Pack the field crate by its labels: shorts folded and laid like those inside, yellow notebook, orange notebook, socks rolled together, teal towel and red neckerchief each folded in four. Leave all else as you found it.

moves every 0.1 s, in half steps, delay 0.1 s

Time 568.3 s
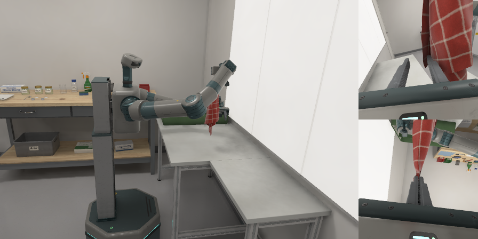C518 R568555662489527596401500488002e526579543 L583629654488509401401500512049e510634752

L490496489500520498500e528478423
hold
hold
L496498503
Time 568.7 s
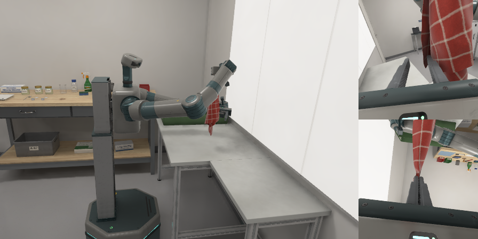C518 R568555662489527596401500488002e526579543 L582629652477509403403500523049e515630740

hold
hold
hold
hold
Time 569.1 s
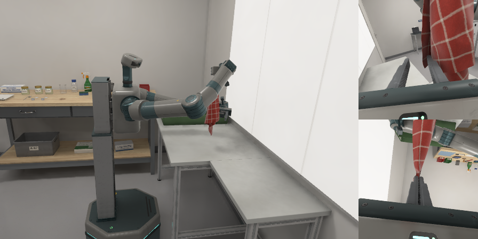C518 R568555662489527596401500488002e526579543 L582629652477509403403500523049e515630740

hold
hold
hold
hold
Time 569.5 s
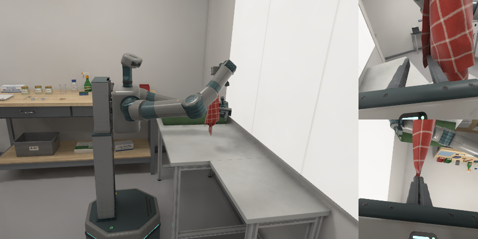C518 R568555662489527596401500489002e526579543 L582629652477509403403500523049e515630740

hold
hold
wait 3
L488498504500500500481
L478498505500500500463
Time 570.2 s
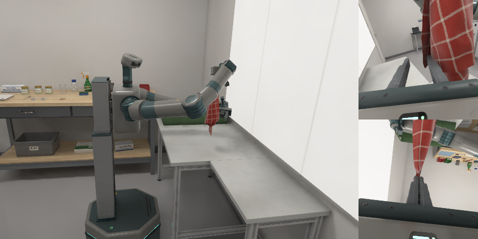C518 R568555662489527596401500489002e526579543 L582629652477509403403500523049e515630740

L473498508
L469498508500500500481
L475498506
L478498505
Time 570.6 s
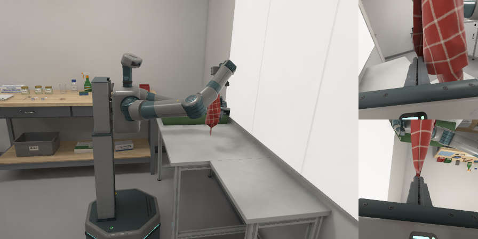C518 R568555662489527596401500488002e526579543 L579629653477509403403500523002e513633744

hold
hold
hold
hold
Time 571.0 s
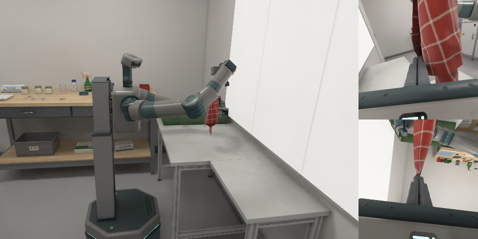C518 R568555662489527596401500488002e526579543 L576629654477509403403500523002e512634747

L496498503
hold
hold
hold
hold
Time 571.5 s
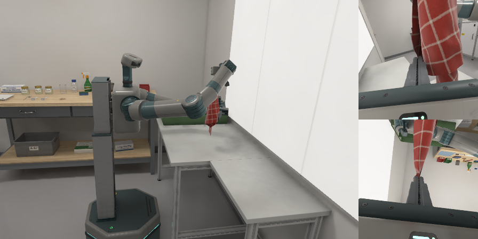C518 R568555662489527596401500489002e526579543 L576629654477509403403500523002e512634747

hold
hold
hold
R496494499498496486500 L495496509502498500500
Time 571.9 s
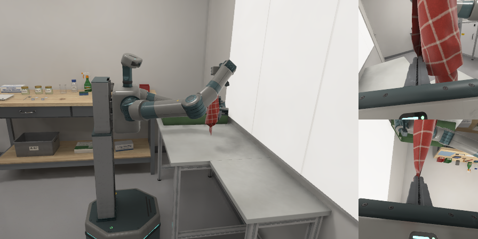C518 R568555662489527596401500489002e526579543 L576629654477509403403500523002e512634747

R497492496496492474500 L492494517506494499500
R497488494497488464500 L491492525510492499500
R497488494496486460500 L488490528510490497500
R497488494494484458500 L488488532512490496500
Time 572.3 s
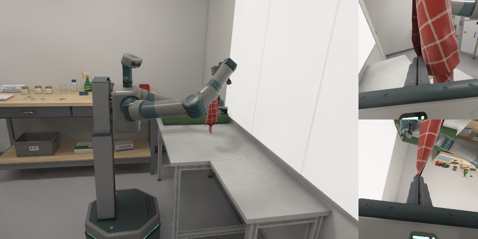C518 R568554661489530595402514484002e526578544 L576628656480513403402500520002e510634751

R497488492494484458500 L488488532512490498500
R499488490492484459500 L489486536514492498500e486476546
R499488490492484461500 L489486538514492498500e486472546
R499488490492484461500 L487484538516492498500
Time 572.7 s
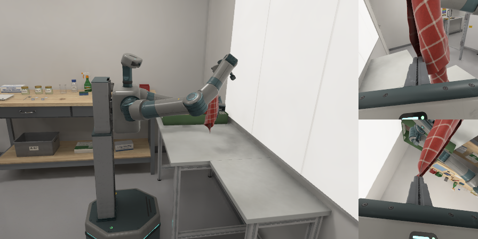C518 R568553660488537592410535474002e527576547 L574627662486520403401500515002e508632759

R497488490492482461500 L487484540516492498500
R498490488490482459500 L486484542516490498500
R498490488490480459500 L486484542518490497500
R498490488490480461500e503472524 L484482545518490499500
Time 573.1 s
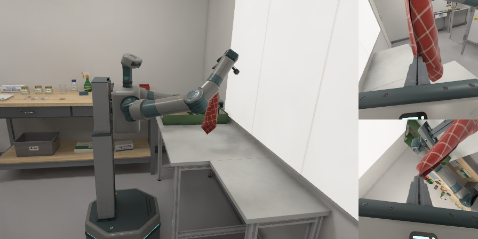C518 R568551658488544589423553464002e528573550 L573625668491529405400500509002e505627768

R498492488488480461500e504474526 L484480547518492499500
R498494486488478461500e504476526 L484478547518492499500
R498496488488478461500e506480527 L484478545520492499500
R498498488489476463500e506480529 L484478547522490499500
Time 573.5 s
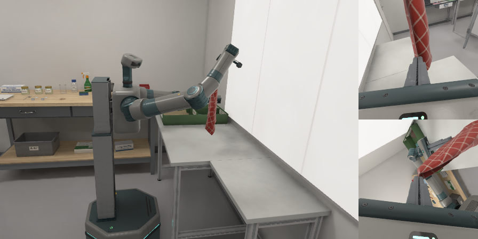C518 R568550655488552584442565451002e528569553 L571621676496539408400500504002e502621775

R500500488487476463500e506480529 L484476547522490499500
R498500486487474463500e506480531 L485476549522490501500
R498502488487474463500e504480528 L485474549520492501500
R498504486487472465500 L485476549522492501500
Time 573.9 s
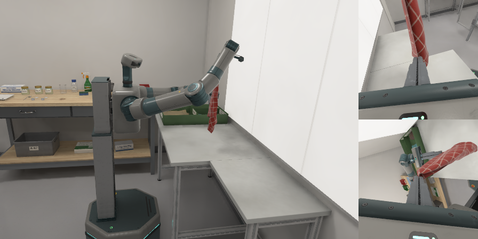C518 R569551653488561579464571440002e529566557 L569618683501550413400500498002e498613782

R500506488487472465500 L483476549522492501500
R500510488487472465500 L483474549522490501500
R500512488487472465500 L483474549523490503500
R499514490485470466500 L482474547523490503500e484442516
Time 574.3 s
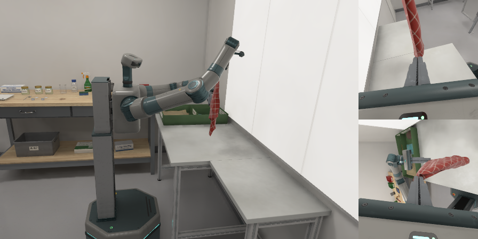C518 R569552651489568572489571431002e529563561 L567614691505560420400500493002e495605786

R499516490485468468500 L484474545525490503500e486444512
R499518490486468470500 L484474545525490503500e485446510
R501520490486468470500 L484474545523492503500e489452506
R499522492486468470500 L484474543523492503500
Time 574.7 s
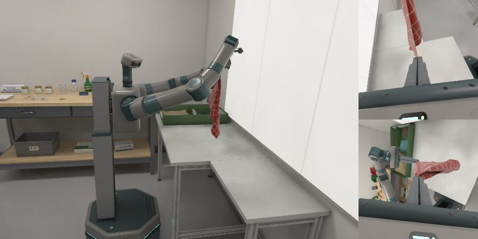C518 R569556650489576564515565425002e530561564 L564610699509570429401500488002e492596789

R499524494484466470500 L484474543523492503500
R499528494484466472500 L483474541523490505500
R499530496484464474500 L485476538523490505500
R498532498486464476500e502494516 L485476536523492505500
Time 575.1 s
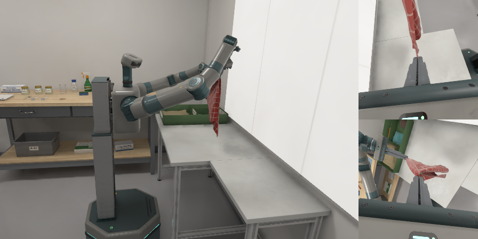C518 R570560649491583555539554426002e531561567 L562606706511578439401500483002e490588790

R498532498486464476500e497488510 L485476534523496505500
R498532498486462476500e497488508 L484476532523498505500
R498534500486462476500e497488510 L486476532521498503500
R498536502485462478500e498488512 L488476530521498503500
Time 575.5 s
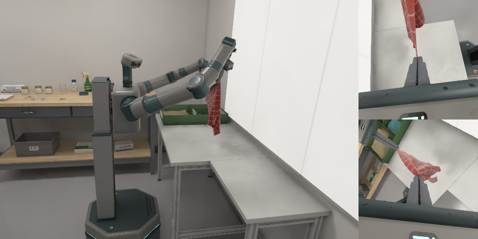C518 R570567649492589545564540434002e531559569 L560601712510586450402500480002e489579789

R498536502485462478500e500492514 L488478528521500503500
R497536505487460480500e500492512 L486478526521500505500
R497536505487460482500e500492512 L487478524519500503500
R497536505487460482500e502494514 L487478524519500503500
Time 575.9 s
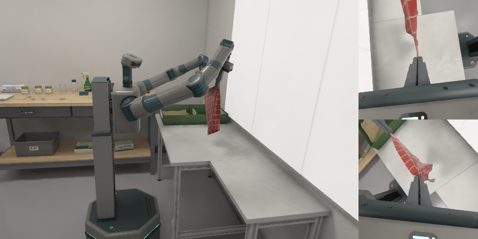C518 R570572649493593537579528446002e530558570 L558598717508591459402500480002e489575787

R497536506488460484500e507502519 L489478522519500503500
R495536509488460484500e509508521 L489480520519500503500
R497536508488460486500e505500520 L490482518517500504500
R497534508488458486500e501492518 L490484518517500504500
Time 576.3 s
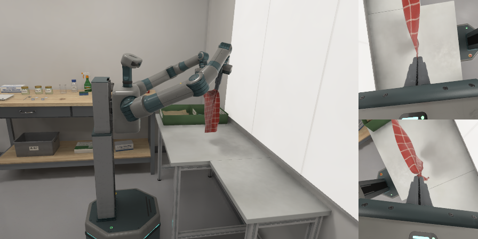C518 R570579651494596529592516464002e530557571 L557595720506595469402500480002e489569784

R497532508490458485500 L490484516515498504500
R495530509490458487500 L490484516514498502500e503472481
R495530509490458487500 L490484512514500502500e497468482
R497528508490458489500e505502520 L491486511514500502500e497464482
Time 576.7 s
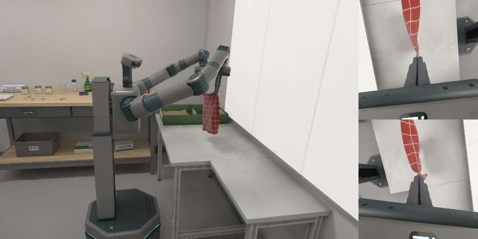C518 R570585652496598521599506490002e531557574 L556593723505597478402500480002e489564781

R497526508490458489500e501492518 L493486509512500502500e497466482
R495522507493458491500e500492516 L493486509510500503500e497468482
R495520507493460491500 L493488507510500503500e497472482
R497514505495472495500 Le498482488
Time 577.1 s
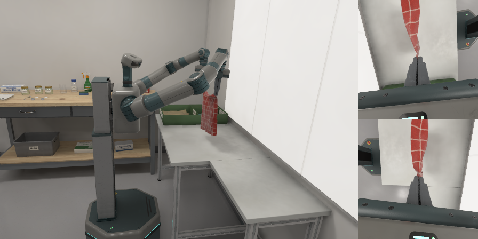C518 R569589654497599515599501514002e531556576 L555591725503599485402500480002e488558779

L496496503
hold
hold
hold
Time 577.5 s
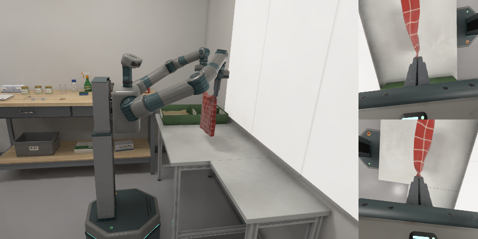C518 R570590654497599513598500520002e532556577 L555591725503599487402500480002e488557778

hold
hold
hold
hold
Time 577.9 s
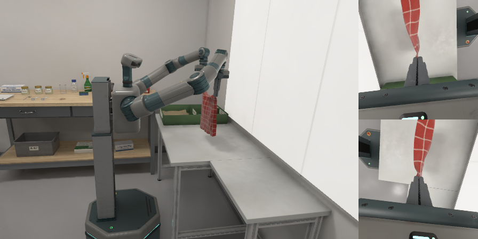C518 R569590654497599513598500520002e532556577 L555590725503599487402500480002e488557778

hold
hold
hold
hold
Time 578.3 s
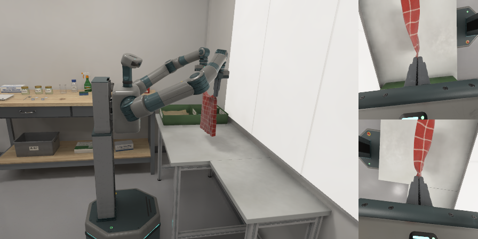C518 R569590654497599513598500520002e532556577 L555590725503599487402500480002e488557778

hold
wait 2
R487504496 L488502498
R479512493 L477508497
R470516490 L469512496
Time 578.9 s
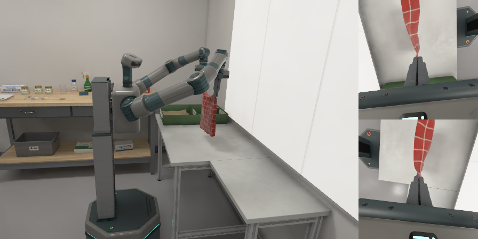C518 R569590654497599513598500520002e531556577 L555591725503599487402500480002e488557778

R468518488 L467512497
R468518488 L467512497
R468518490 L467514497
R468520490 L465516495
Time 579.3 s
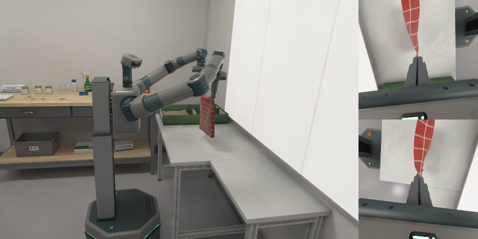C518 R565594652497599513598500520002e531558572 L550593725503599487402500480002e485558782

R464522491 L463520495
R462524491500498500500 L461522493e485508520
R460526489 L460522491
R460526491 L460522491
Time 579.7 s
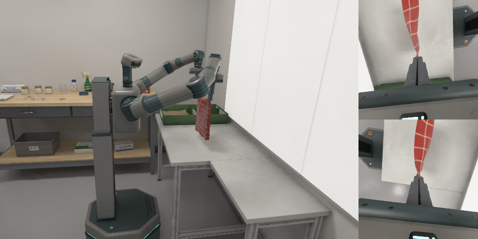C518 R559598651498599513598500520002e531560567 L543597724503599487402500480002e482560787

R460526491 L460522491
R462526491e497510478 L462524491
R462526491e495508478 L462524491
R460526491 L460524491
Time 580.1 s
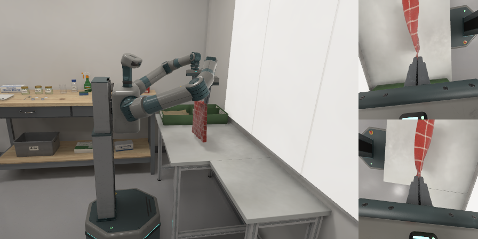C518 R552603650497599513598500520002e530562563 L537601723503599487402500480002e479561790

R460526491 L460522491
R460526491 L460522491
R462526491 L462522491
R469520492 L469520492
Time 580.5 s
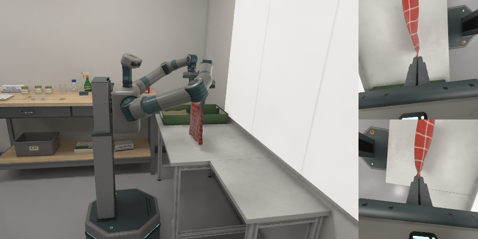C518 R547607649498599513598500520002e529563560 L532604722503599487402500480002e477563792

R475516493 L475514493
R481510497 L479510495
R483510496 L481508497
R483510496 L483508496
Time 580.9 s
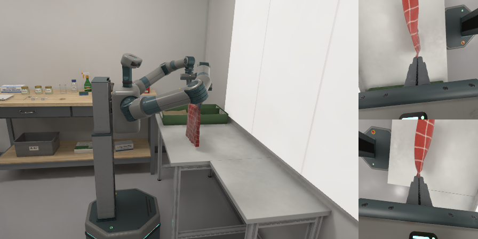C518 R542610648497599513598500520002e529564558 L527608721503599487402500480002e476564795

R483510496 L483506496
R487506496 L488504498
hold
hold
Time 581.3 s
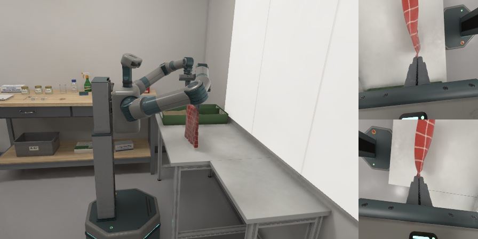C518 R540612647497599513598500520002e529565557 L525609720503599487402500480002e475565795

hold
hold
hold
hold
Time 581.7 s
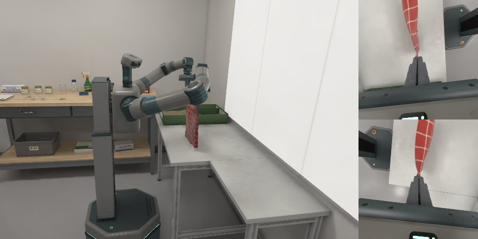C518 R540612647497599513598500520002e528565557 L525609720503599487402500480002e475565796

hold
hold
hold
R510506501 L510506503e504500497
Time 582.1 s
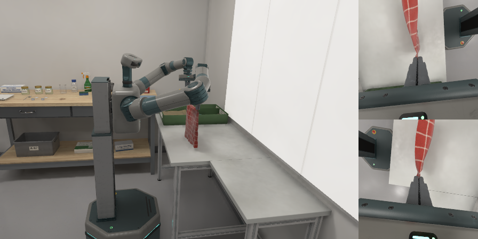C518 R540612647497599513598500520002e529565557 L525609720503599487402500480002e475565796

R525514505 L525514505
R535522507 L535520507
R540524509 L540524509
R538522509 L540522509
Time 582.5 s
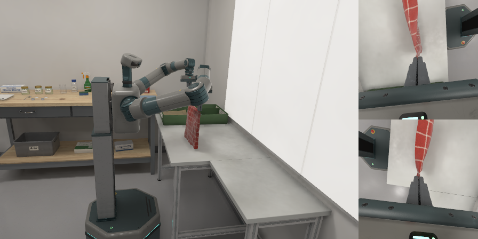C518 R544615648497599513598501520002e530567558 L529612721502599486402500480002e476565795

R538522509e510512513 L537522507
R536522509 L537522507
R537522507 L538522509
R540524509 L540524509
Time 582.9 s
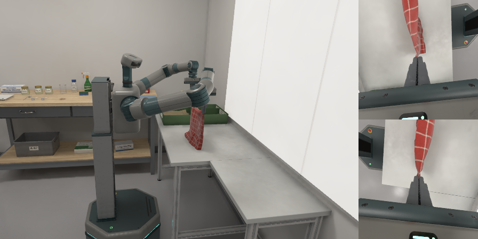C518 R551619649497599513598501520002e531569560 L536616722502599486402500480002e479568794

R542526508 L540526511
R542528508 L542528508
R542528508 L542528508
R542528508 L542528508e520514487
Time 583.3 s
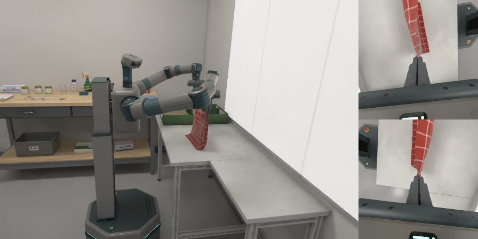C518 R558623651497599513598501520002e533572562 L543620724502599486402499480002e482571792

R542528508 L542528510
R544532510 L542534510
R544538510 L542538510499498496500
R544542510 L544542510501500494500
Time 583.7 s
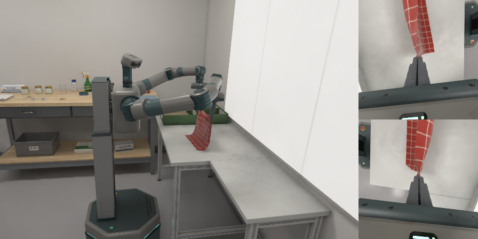C518 R566629652497599513598501520002e536575565 L550626725502599486402500480002e486574790

R544544510e513524522 L544544508
R542544510e514524524 L544544508501500494500
R544544508e514526524 L544544508
R544544510e514528526 L544544510501498496500
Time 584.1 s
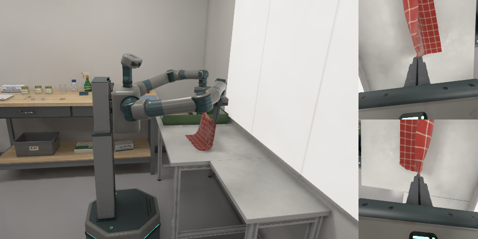C518 R573636654497599513598501520002e538579569 L558633727505599487402502480002e489578789

R544544510e514530528 L544544510501500496500
R544544510e512528527 L544544510501500496500
R544544508e512528529 L544544510501500494500
R544544508e512528531 L544544510
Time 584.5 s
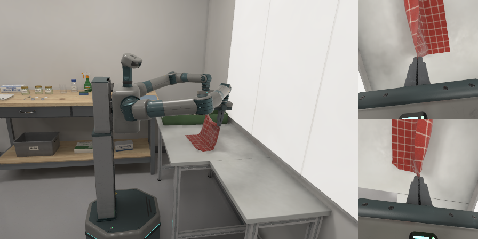C518 R581644655497599513598501520002e540584572 L566641728507599487402504480002e492582787

R542544510 L544544510501500494500
R544544510 L544544508
R544544510 L544544510501500496500
R544544510 L544544510501498496500
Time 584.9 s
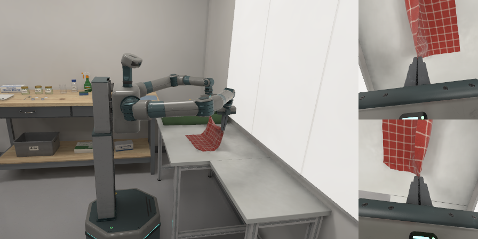C518 R589652657497599513598501520002e542588577 L573649730509599488402506480002e495586785

R542542508 L542540508501498494500
R529528506 L527530506
hold
hold
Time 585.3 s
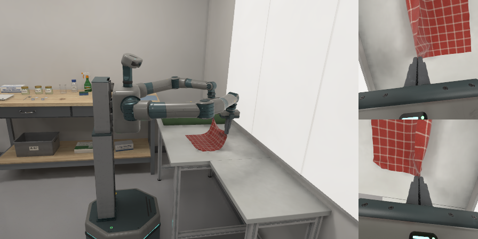C518 R595658658497599513598501520002e543593582 L580655731511599488402508480002e498591782

L498498500
hold
hold
hold
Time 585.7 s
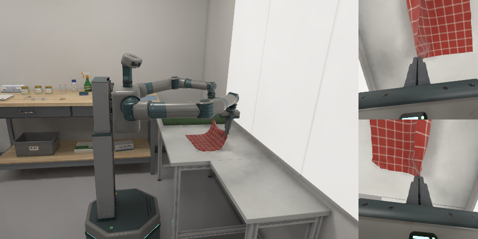C518 R595658658497599513598500520002e544593583 L580655732512599488403509480002e498591782

L498498498
L499496496
hold
hold
hold
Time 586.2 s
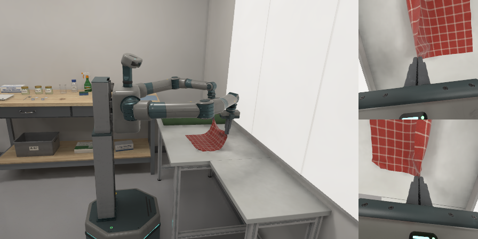C518 R595658658497599513598500520002e544593583 L580655731512599488403509480002e498591781

hold
R473478494 L473478494500500502500e493484505
R448458489 L448456489
R429438484e488464457 L427438486499500504500
R421432481e486462456 L421430483499500504500
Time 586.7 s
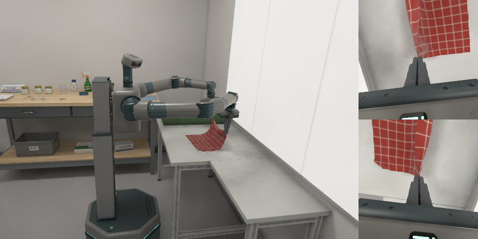C518 R593656658497599513598500520002e543591580 L578653731511599488402508480002e497589783

R421432481e484462458 L421432483499500506500
R423436483e485468462 L423434483499500506500
R423436485e483466464 L423434483499500508500
R423436483 L423434483
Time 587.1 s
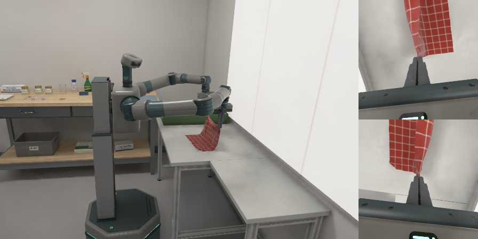C518 R580645655498599513598499520002e540584571 L565642728509599488402506480002e491583788

R421434483 L421432483497500506500
R421434483 L421434483497500506500
R421434483 L421432483497500506500
R425436482 L425436482499500506500e477462507
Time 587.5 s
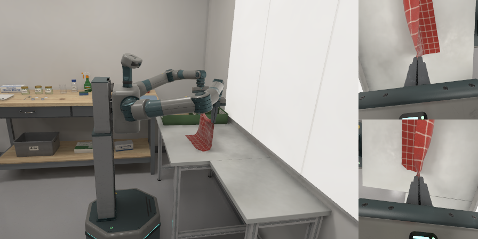C518 R565633652498599514598499520002e536577564 L551630725506599487402503480002e485576792

R437448483 L435444483
R449458483 L449456483
R457470484 L459464483
R464472485e488482484 L464468485
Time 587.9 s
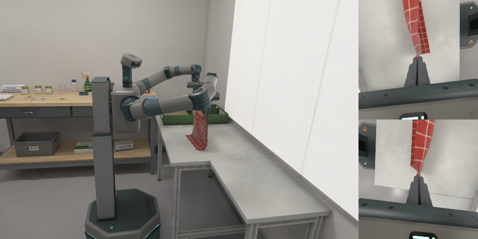C518 R556625650498599513598500520002e534574561 L541622723504599487402501479002e482572793

R466474485 L466468485
R464472485 L464468485
R464472485 L464468485
R466474485 L466470485
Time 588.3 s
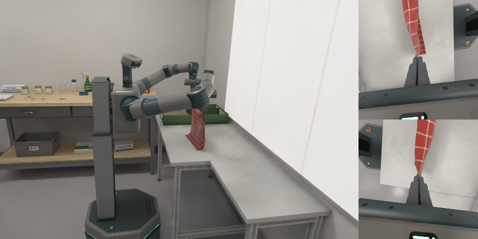C518 R551621648497599513598500520002e531571558 L536617720504599486402501480002e480568793

R476482489 L474478489
R487490494 L485486494500500502500
R494496497
hold
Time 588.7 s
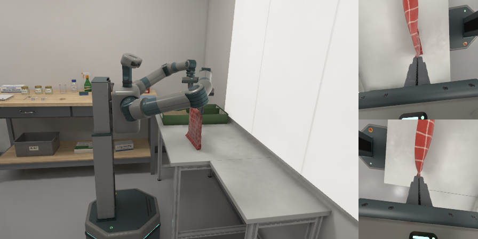C518 R546618646497599513598500520002e530569556 L531613719503599487402501480002e479566793

hold
hold
hold
hold
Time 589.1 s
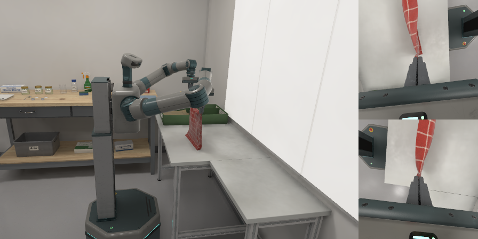C518 R546618645497599513598500520002e530569556 L531613719503599487402500480002e479566793

hold
hold
hold
hold
